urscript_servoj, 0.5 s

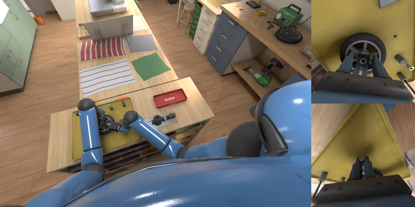R joints -36 5 93 9 -78 -24, 436 83 37, 19 32 -93, -86 51 0, 13. L joints -2 12 91 0 -103 -119, 508 203 56, 0 0 -100, 86 -51 0, 53. Torso joints 830. Base. Camera 95 -21 840, 49 -16 -86, -31 -95 0
servoj([-0.6274, 0.0820, 1.6317, 0.1494, -1.3584, -0.4124]) # right
rq_move(220) # right
servoj([-0.0283, 0.2037, 1.5882, 0.0025, -1.7916, -2.0779]) # left
rq_move(110) # left
set_torso([0.830])
set_base([0.000, 0.000, 0.0000])

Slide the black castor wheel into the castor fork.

servoj([-0.6277, 0.0804, 1.6336, 0.1496, -1.3564, -0.4132]) # right
rq_move(255) # right
servoj([-0.0269, 0.2059, 1.5881, 0.0027, -1.7948, -2.0796]) # left
set_base([0.000, 0.000, -0.0002])
